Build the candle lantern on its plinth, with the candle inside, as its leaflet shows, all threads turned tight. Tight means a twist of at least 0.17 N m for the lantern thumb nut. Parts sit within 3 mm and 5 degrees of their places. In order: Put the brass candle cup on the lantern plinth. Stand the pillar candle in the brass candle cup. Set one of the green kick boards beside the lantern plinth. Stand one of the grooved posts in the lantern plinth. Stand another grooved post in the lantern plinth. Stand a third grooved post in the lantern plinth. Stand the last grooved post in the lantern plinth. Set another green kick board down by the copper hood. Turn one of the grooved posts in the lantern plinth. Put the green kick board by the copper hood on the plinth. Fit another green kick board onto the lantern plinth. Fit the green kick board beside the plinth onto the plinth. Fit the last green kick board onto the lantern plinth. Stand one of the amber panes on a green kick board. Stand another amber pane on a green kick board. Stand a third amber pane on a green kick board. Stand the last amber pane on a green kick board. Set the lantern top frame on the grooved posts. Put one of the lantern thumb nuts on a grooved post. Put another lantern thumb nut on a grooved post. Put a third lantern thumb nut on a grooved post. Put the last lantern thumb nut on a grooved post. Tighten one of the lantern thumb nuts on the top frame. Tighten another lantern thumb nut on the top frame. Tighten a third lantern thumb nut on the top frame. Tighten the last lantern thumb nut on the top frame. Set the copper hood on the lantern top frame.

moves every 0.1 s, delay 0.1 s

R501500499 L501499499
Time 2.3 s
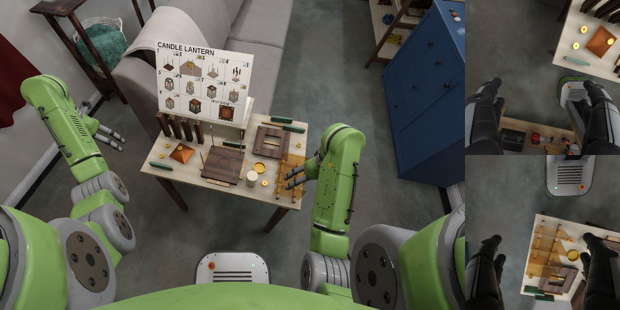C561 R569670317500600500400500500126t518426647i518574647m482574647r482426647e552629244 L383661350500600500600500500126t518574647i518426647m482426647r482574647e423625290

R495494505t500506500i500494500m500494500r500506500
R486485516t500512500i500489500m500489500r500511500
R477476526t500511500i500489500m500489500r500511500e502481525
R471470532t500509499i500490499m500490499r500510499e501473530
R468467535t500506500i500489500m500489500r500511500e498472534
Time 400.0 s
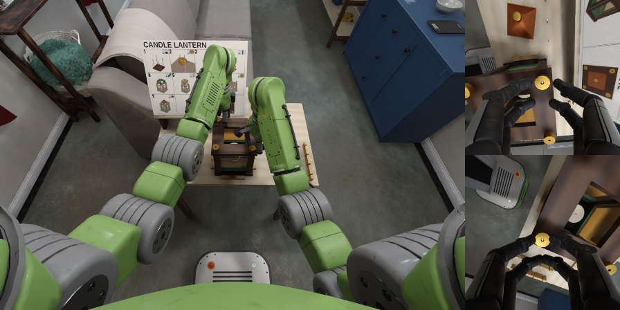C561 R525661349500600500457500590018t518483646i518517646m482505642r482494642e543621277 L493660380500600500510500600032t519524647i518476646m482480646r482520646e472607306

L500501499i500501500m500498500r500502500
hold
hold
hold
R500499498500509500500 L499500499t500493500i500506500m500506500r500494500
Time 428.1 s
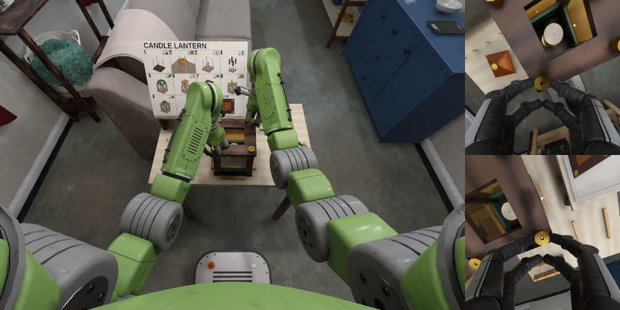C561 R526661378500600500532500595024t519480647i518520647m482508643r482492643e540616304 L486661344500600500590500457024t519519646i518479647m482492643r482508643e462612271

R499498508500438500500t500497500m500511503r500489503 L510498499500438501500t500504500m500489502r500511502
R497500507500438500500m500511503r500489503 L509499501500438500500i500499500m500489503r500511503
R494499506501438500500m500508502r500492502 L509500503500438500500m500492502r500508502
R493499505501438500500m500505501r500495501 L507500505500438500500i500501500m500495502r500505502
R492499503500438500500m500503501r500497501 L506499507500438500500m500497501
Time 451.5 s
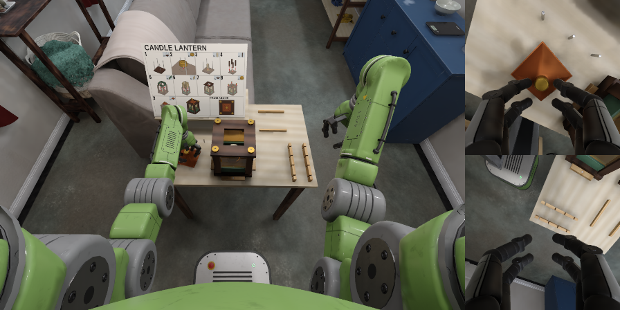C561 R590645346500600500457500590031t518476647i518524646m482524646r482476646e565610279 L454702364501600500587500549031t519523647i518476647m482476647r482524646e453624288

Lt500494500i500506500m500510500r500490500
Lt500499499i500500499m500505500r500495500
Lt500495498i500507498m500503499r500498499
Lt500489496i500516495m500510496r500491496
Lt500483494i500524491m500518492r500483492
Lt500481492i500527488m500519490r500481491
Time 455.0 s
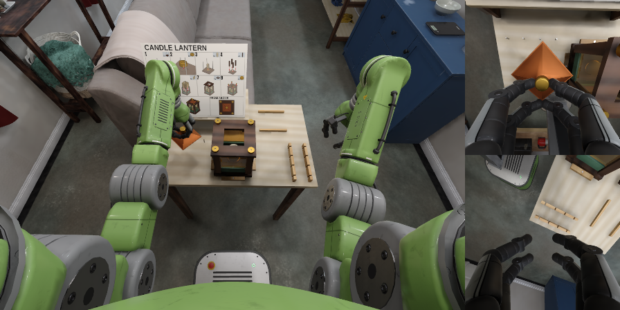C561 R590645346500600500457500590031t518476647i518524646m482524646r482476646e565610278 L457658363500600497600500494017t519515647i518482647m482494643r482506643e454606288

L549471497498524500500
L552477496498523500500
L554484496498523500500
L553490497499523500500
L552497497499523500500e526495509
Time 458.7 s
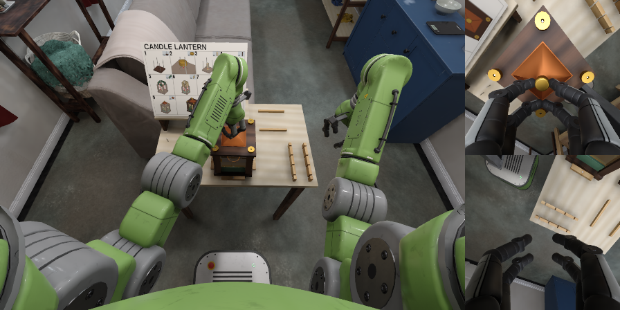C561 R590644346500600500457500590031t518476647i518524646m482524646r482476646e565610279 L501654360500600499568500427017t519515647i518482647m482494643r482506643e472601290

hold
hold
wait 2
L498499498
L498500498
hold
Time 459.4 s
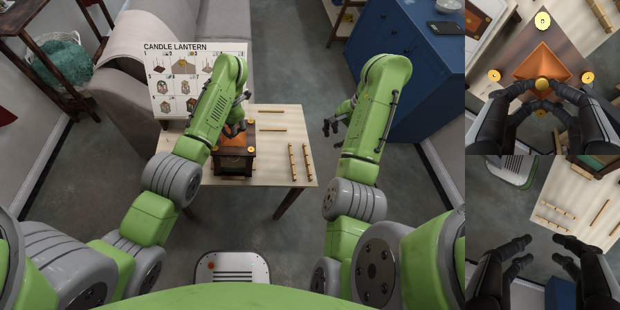C561 R590644346500600500457500590031t518476647i518524646m482524646r482476646e565610278 L501654360500600499568500426017t519515647i518482647m482494643r482506643e472601289

hold
Lt500493497i500511496m500504498r500496498
Lt500501500i500501500m500501500r500499500
Li500499500m500499500r500501500
Lt500501500i500499500m500498500r500502500
L499500498t500502500i500498500m500498500r500502500
Lt500503500i500498500m500497500r500503500
Lt500508500i500492499m500488502r500511502
Lt499506499i500494499m500487502r500513502
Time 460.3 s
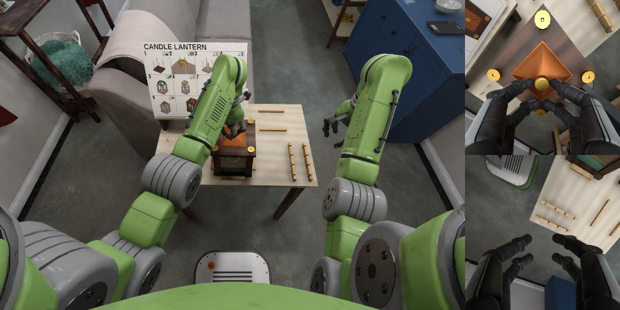C561 R590644346500600500457500590031t518476647i518524646m482524646r482476646e565610278 L501655360500600499568500427025t519520647i518479648m482491643r482509643e472602289

Li500497499m500488502r500512502
Lm500493502r500508502
Li500501500m500496501
Li500501500
L498492499500499500500
L497480499500496500500m500499500r500501500
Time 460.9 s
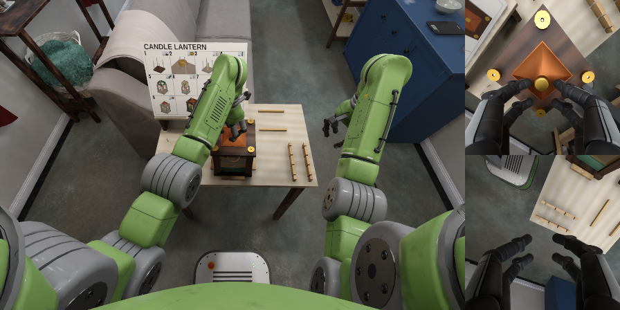C561 R590644346500600500457500590031t518476647i518524646m482524646r482476646e565610278 L501655360500600499568500426034t518525646i518475647m482477646r482524646e472602289

L488473497501487500500
L472474494500476500500
L457482491500468500500
L447488490500464500500
L443495490499462500500
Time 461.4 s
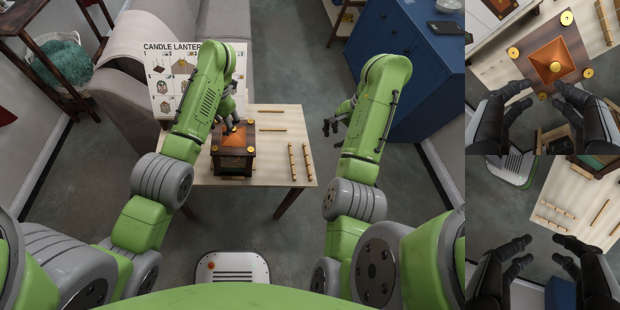C561 R589644346500600500457500590031t518476647i518524646m482524646r482476646e564610278 L491644358500600500587500450034t518525646i518475647m482476646r482524646e467598286

L443499490499461500500
L443501490499461501500
L443502490499461501500
L444503490499461501500
L444503489500461500500
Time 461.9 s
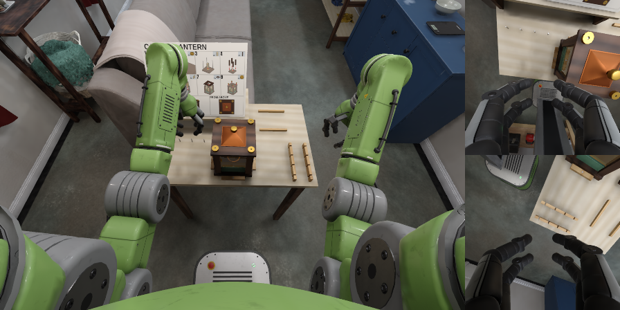C561 R590644346500600500457500590031t518476647i518524646m482524646r482476646e565610279 L462643354501600500599499516034t518525646i518475647m482476646r482524646e456602280

L443503489500461501500
L443503489500461501500
L444502490499462501500
L444501490499462500500
L449500491500465501500
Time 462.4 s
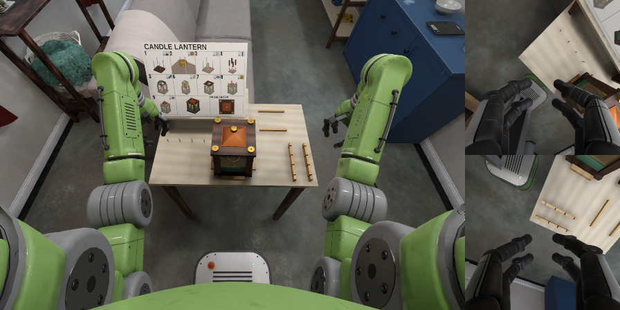C561 R590644346500600500457500590031t518476647i518524646m482524646r482476646e565610279 L434645349501600500565499576034t518525646i518475647m482476646r482524646e447606277

L458500492500471501500
L472499494500480501500
L487499497e496497501
L497499498500498501500
hold
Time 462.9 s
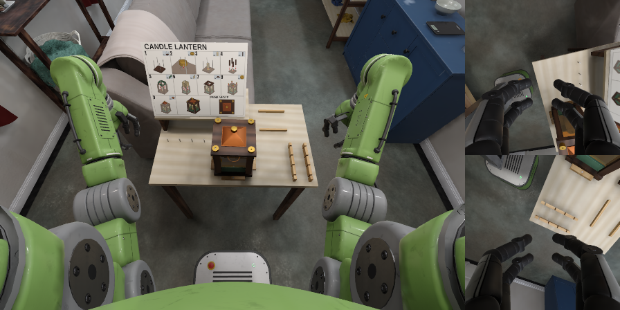C561 R590645346500600500457500590031t518476647i518524646m482524646r482476646e565610279 L415645346501600500527500596034t518525646i518475647m482476646r482524646e440607278

hold
hold
hold
L501499500
hold
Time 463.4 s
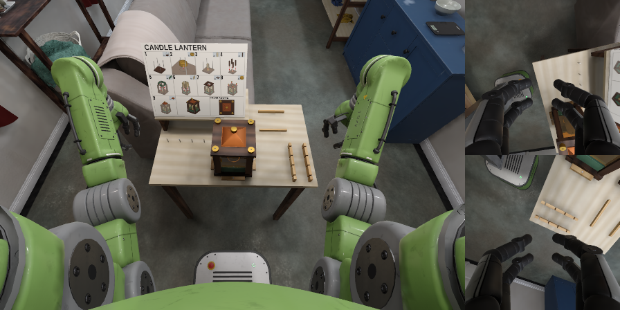C561 R590645346500600500457500590031t518476647i518524646m482524646r482476646e565610279 L415645346500600500527500596034t518525646i518475647m482476646r482524646e440607277

hold
hold
hold
hold
hold
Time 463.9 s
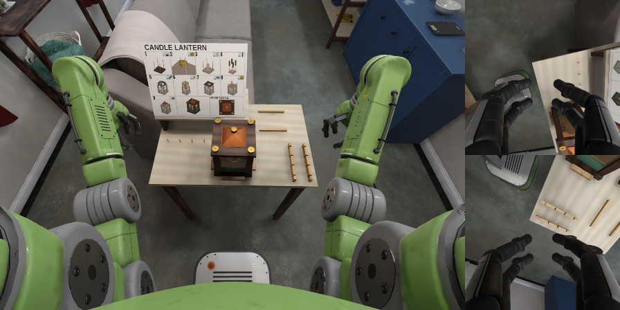C561 R590645346500600500457500590031t518476647i518524646m482524646r482476646e565610279 L415645347500600500527500596034t518525646i518475647m482476646r482524646e440607278

hold
hold
hold
hold
hold
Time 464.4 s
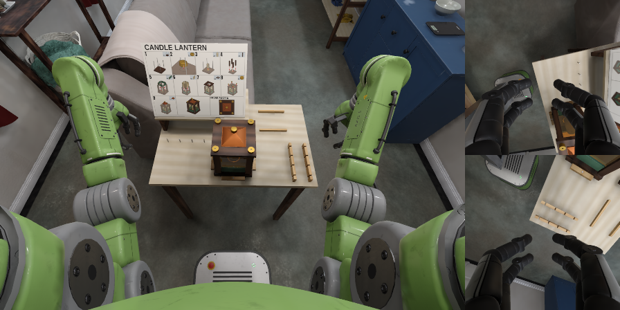C561 R590645346500600500457500590031t518476647i518524646m482524646r482476646e565610279 L415645347500600500527500596034t518525646i518475647m482476646r482524646e440607278

done
